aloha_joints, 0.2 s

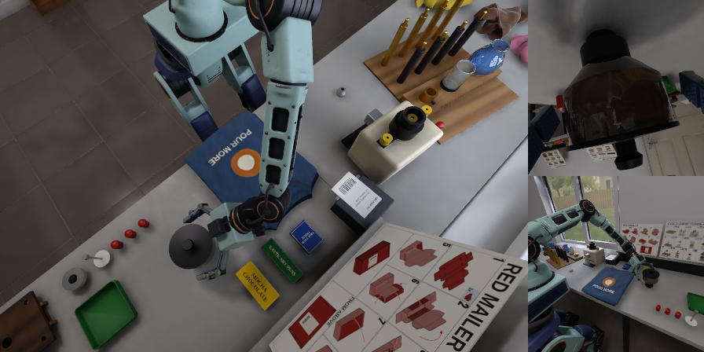R joints 2 69 -32 83 -33 44 124, 460 -419 73, -31 -73 -61, 92 -39 1, 138. Torso joints 354. Base. Camera 651 -308 759, -29 22 -93, 68 73 -4
[0.026, 1.212, -0.561, 1.445, -0.574, 0.763, 2.164, 1.00, 0.354, 0.000, 0.000, 0.000]

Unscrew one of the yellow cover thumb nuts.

[0.026, 1.210, -0.561, 1.446, -0.574, 0.764, 2.163, 1.00, 0.354, 0.000, 0.000, 0.000]
